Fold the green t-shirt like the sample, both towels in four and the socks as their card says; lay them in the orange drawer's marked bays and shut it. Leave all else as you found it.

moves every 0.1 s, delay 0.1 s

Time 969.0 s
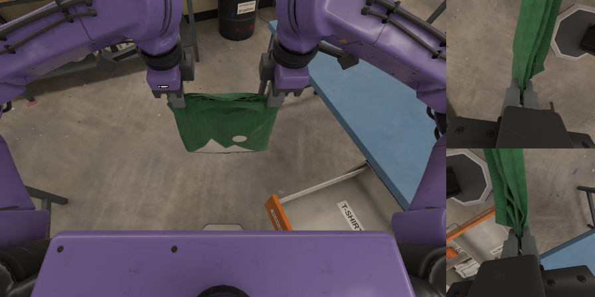C563 R529587326500599511498489599009e604563300 L477587326500599512502512401009e398557299 E500563

R502499499 B500501451
B500501443
R501500501 B500501437
B500501431
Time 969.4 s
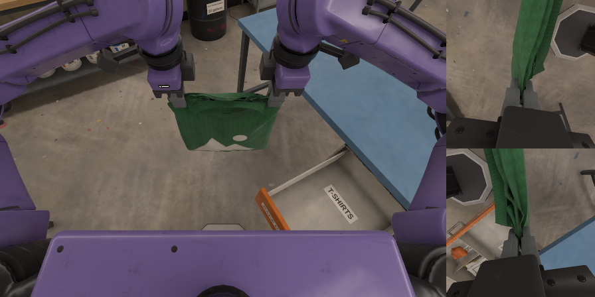C563 R530587326500599511498489599009e603563302 L477588326500599512502512401009e397557298 E500563

B500501426
R501500499500501500500 L501499499500501500500 B500501421
R501500499 B500501418
L501500500 B500501416
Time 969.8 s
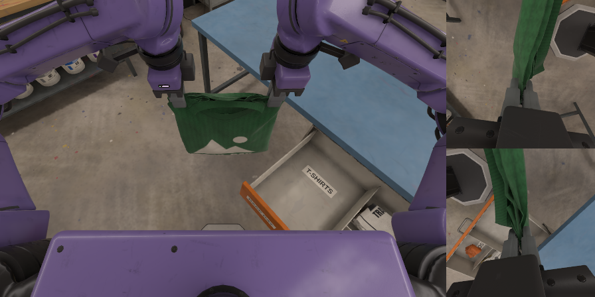C562 R530587326500599511498489599009e603563302 L477587326500599512502512401008e397557298 E500563

B500501414
B500501413
B501501413
B501501414
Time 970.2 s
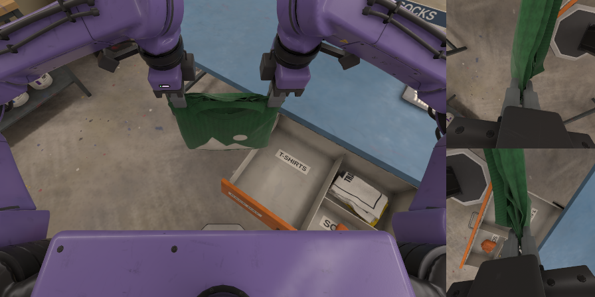C562 R530587326500599511498489599009e603562302 L477588326500599512501512401008e397557297 E500563

B501501416
B500501419
R500499499 B500501423
B500501427
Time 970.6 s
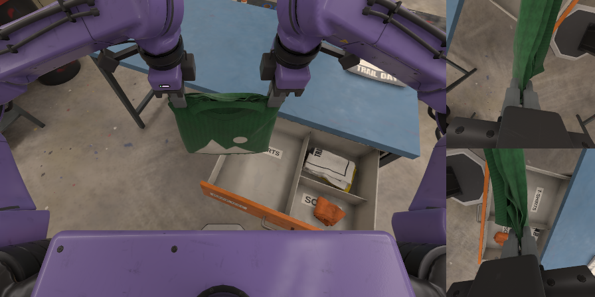C563 R530587326500599511498489599009e603562302 L477588326500599512501512401008e397557298 E500563

B501501433
B501501439
B501501445
L498500500 B501501452
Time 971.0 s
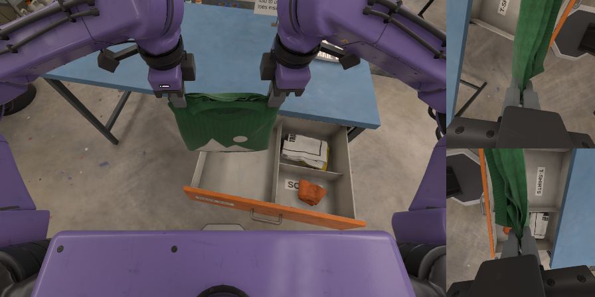C562 R530587326500599511498489599009e604562301 L477588326500599512501512401008e397557299 E500563

B501501460
R499499500 B500501469
R498500500 L499499499 B500501477
B500501487
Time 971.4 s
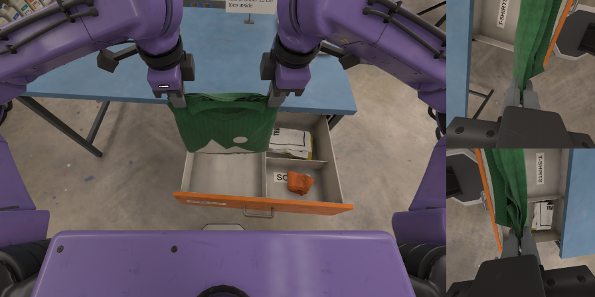C562 R530587326500599511498489599009e604562300 L477588326500599512501512401008e398557300 E500563

R498500500 L498499499
hold
L499500500
hold
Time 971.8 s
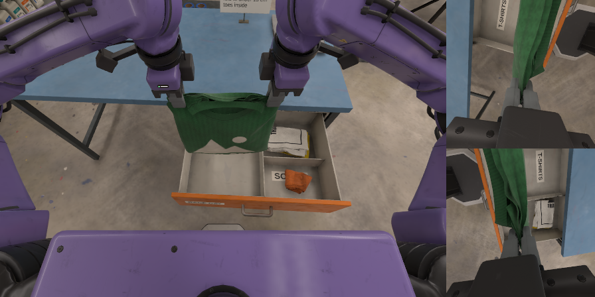C562 R529587326500599511498489599009e605562299 L477587326500599512501512401008e399557300 E500563

hold
B500500500
hold
hold
hold
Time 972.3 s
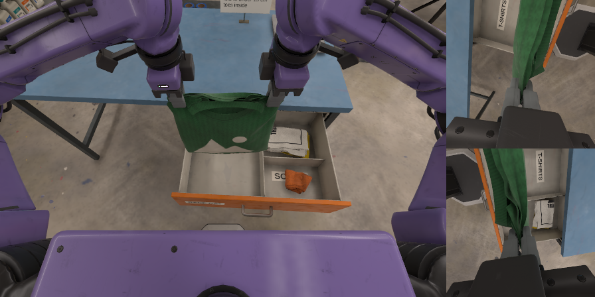C562 R529587326500599511498489599009e605562299 L477587326500599512501512401008e399557300 E500563

hold
R500501500 L500501500
R500505500e500505500 L500505500e500505500
R500511500e500511500 L500511500e500511500
R500518499e500519500 L500518499e500518500
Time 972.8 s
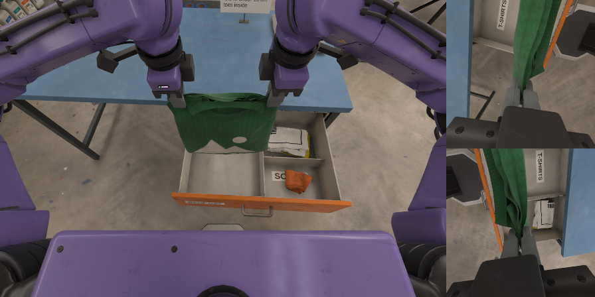C562 R529588327500599511498489599009e605562300 L477588326500599512501512401008e399557301 E500563

R500524500e500524500 L500524500e500523500
R500530500e501528500 L500530500e499528500
R500529500e501527500 L500529500e499528500
R500527500e501526500 L500527499e499526500
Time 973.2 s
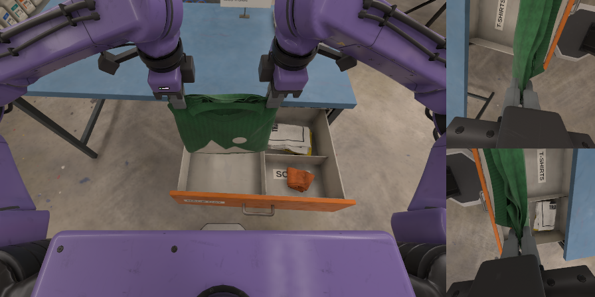C562 R529589327500599511498489599009e605562300 L477589326500599512501512401008e399557300 E500563

R500523500e500523500 L500523499e500523500
R500522499e500522500 L500521500e500522500
R500521499e500521500 L500521500e500522500
R500521500e500521500 L500521500e500522500
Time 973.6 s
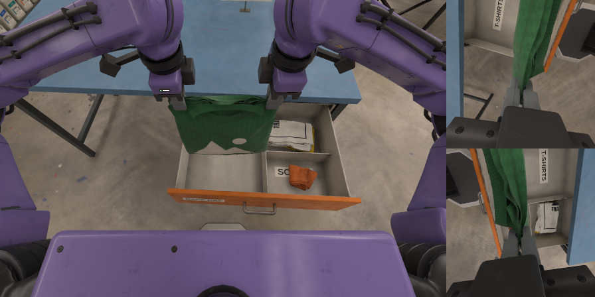C562 R529589326500599511498489599009e605563300 L477590326500599512501512401008e398557301 E500563

R500522500e500522500 L500522500e500522500
R500522500e500522500 L500522500e500522500
R500520500e500521500 L500520500e500521500
R500520500e500520500 L500520499e500521500
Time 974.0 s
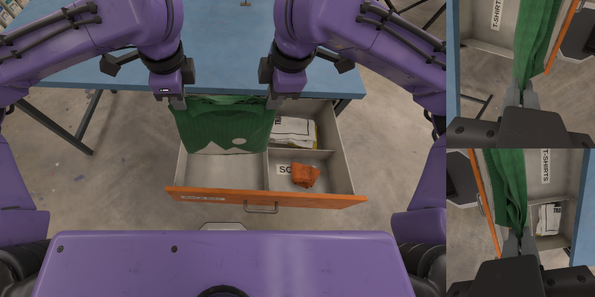C562 R529589326500599511498489599009e605563300 L477590326500599512501512401008e398557301 E500563

R500520500e500520500 L500520499e500521500
R500521499e500521500 L500521500e500521500
R500520499e500521500 L500520500e500521500
R500520500e500521500 L500521500e500521500
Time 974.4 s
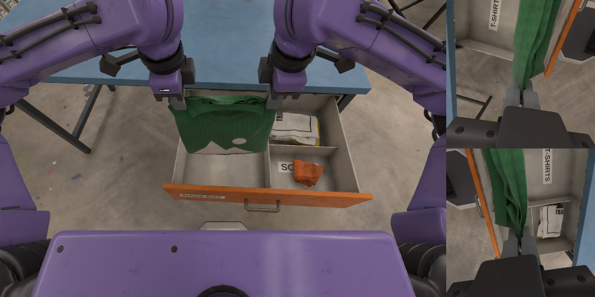C562 R529589326500599511498489599009e605563300 L477590326500599512501512401008e398557301 E500563

R500520500e500521500 L500520500e500521500
R500521500e500521500 L500521500e500521500
R500521500e500521499 L500520500e500521500
R500521500e500521499 L500521499e500522500
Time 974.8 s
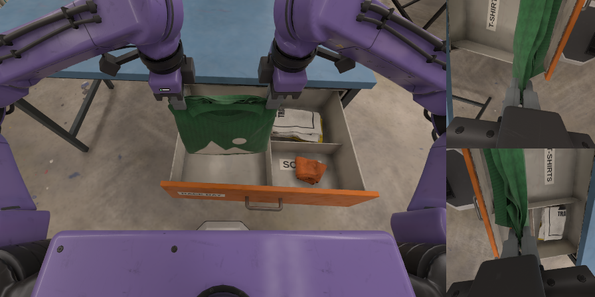C562 R529589326500599511498489599009e605563300 L477589326500599512501512401008e398557301 E500563

R501519500e500520500 L500519499e500521499
R501514500e500516500 L500514499e500517499
R500508499 L500507500
hold
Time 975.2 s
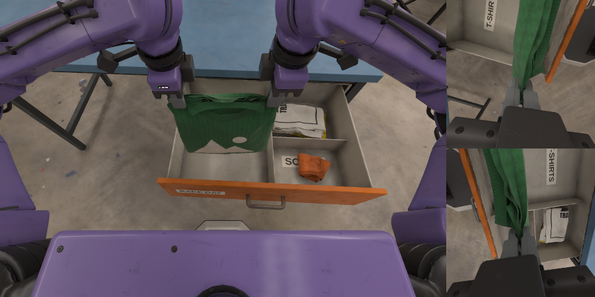C562 R529587327500599511498489599009e605562299 L477588326500599512501512401008e399556300 E500563

R500500499
hold
hold
hold
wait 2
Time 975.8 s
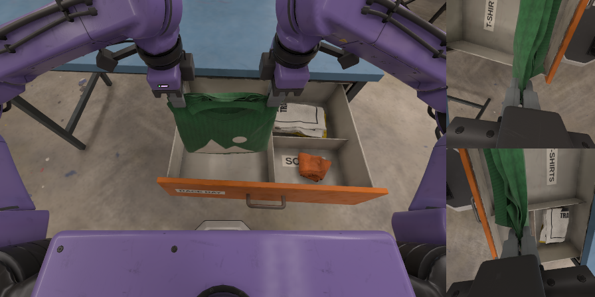C562 R529587326500599511498489599009e605562299 L477587326500599512501512401008e399557300 E500563

R499506493500501500500 L499506495500501500500
R499511487499502500500 L499511490499502501500
R499515482499503500500 L498515486499503501500
R499515481498504500500 L498515485498503502500
R499516481 L498516485498503501500
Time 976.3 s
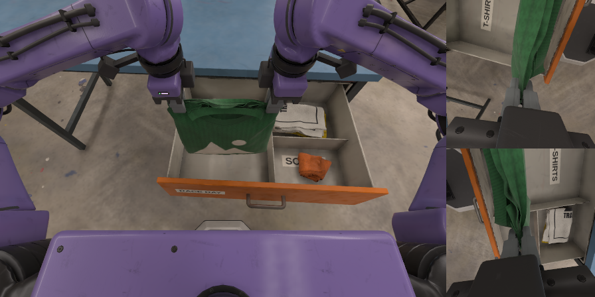C562 R529590323500599511500489599009e606563299 L476590324499599511500511401008e398558300 E500563

R498516482498503500500e503510499 L499516485498503501500
R498516481498503501500 L499516486498503501500
R498516482498504501500 L499515486499503502500e497510500
R499516484 L499516487499502502500
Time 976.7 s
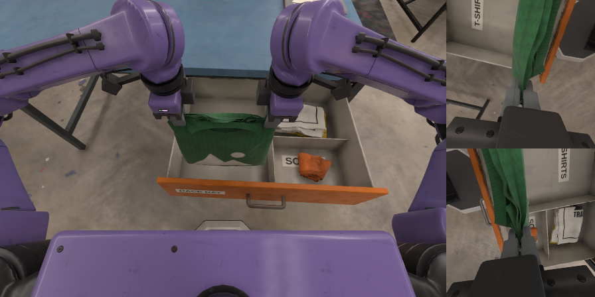C562 R528596317500600509504491600009e607566298 L476596319498600509496509400008e396560299 E500563

R500516487 L499516488499501501500
R500516489499500500500 L499516489498501501500
R500516489 L499516490
R499517489498500500500 L500516489499500501500
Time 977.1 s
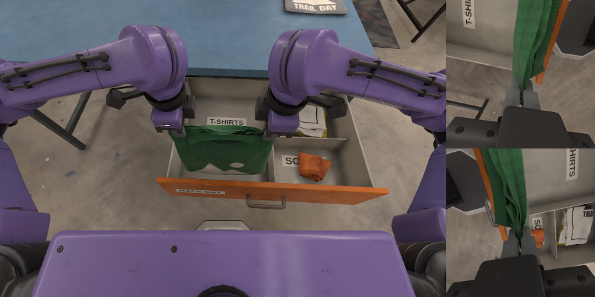C562 R528601312500600508506492600009e608569297 L475601314497600508494508400008e396564299 E500563

R499516490 L500517491499500501500
R500516496 L500516495
R500516502e500514499 L500515502500500501500e502512502
R501516507e499516499 L500515507500500501500
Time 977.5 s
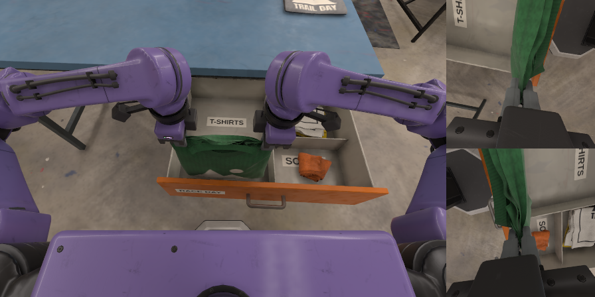C562 R528607308500600506506494600009e609572297 L475607311496600507494506400008e395566299 E500563

R501515509 L501516509
R501515512 L501515512500501501500
R501514515 L501514515
R501514518 L500514518501500501500
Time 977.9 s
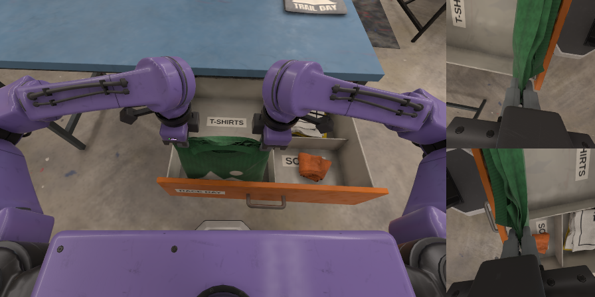C562 R528613311500600506506494600009e609577296 L476613314495600506494506400008e396571300 E500563

R501514519501501500500 L500515519501500501500
R501514519 L501515519
R501515519e496515499 L501515519501501501500e507513504
R501517522502500500500e495518499 L501517522501500502500e508516504
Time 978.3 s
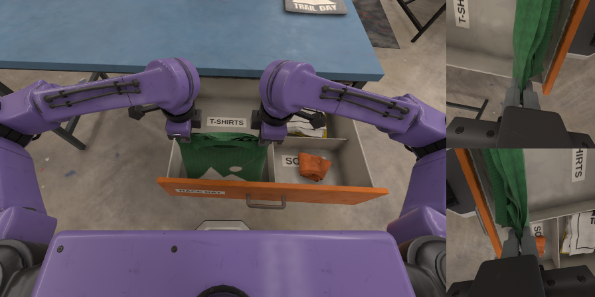C562 R529618318500600506506494600009e608581296 L476618321493600507494507400008e398574301 E500563

R502520525e494518499 L501519525502500502500
R502522527502500500500e496518498 L502521527
R502522528502500500500e494518499 L502522528502501501500
R502522528e493518499 L502522528502501501500
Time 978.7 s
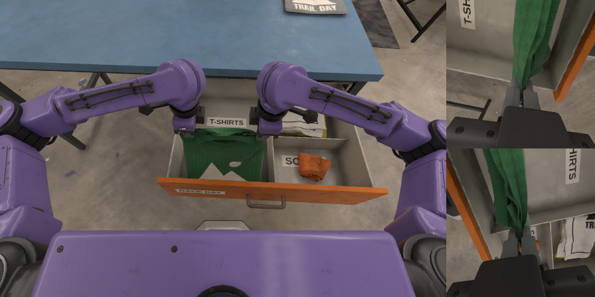C562 R529625326500600507506493600009e607587296 L476625329491599508494508400008e401580302 E500563

R502520527502501500500e493517499 L502520527503501502500
R502514519502501500500 L501514519502500501500
hold
hold
